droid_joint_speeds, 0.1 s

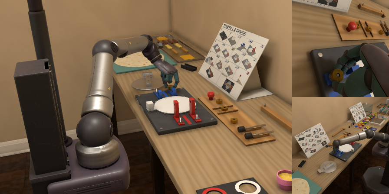R joints -71 60 -32 43 -9 87 99, 472 486 50, 0 0 -100, 70 -71 0, 19, tips 14 31 124, 24 65 125, 7 63 125, -10 41 57, -22 41 52. Torso joints 581. Base. Camera -16 -1067 682, 21 90 -39, 96 -26 -7

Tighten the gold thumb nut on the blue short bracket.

[0.00, 0.00, 0.00, 0.00, 0.00, 0.00, 0.00, 0.96, 0.004, -0.019, -0.001, 0.000, 0.000, 0.000, 0.000, 0.000, 0.000, 0.000, 0.000, 0.000, 0.000, 0.000, 0.000, 0.000, 0.000, 0.000, 0.00]
